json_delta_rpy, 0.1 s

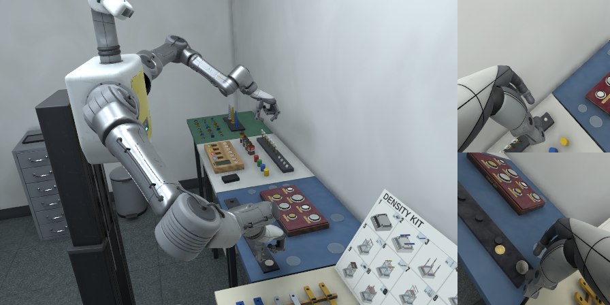R 483 -197 53, 1 5 -100, 85 53 3, 16, tips 16 28 122, 18 74 124, 7 47 80, -11 43 71. L 581 410 293, 0 0 -100, -100 2 0, 14, tips 16 -29 123, 18 -72 124, 7 -47 80, -11 -44 71. Base. Camera 335 -1167 851, 4 91 -40, 100 -7 -6

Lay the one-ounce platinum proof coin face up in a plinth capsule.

{"right": {"position": {"x": 0.0, "y": 1.4, "z": -6.4}}}
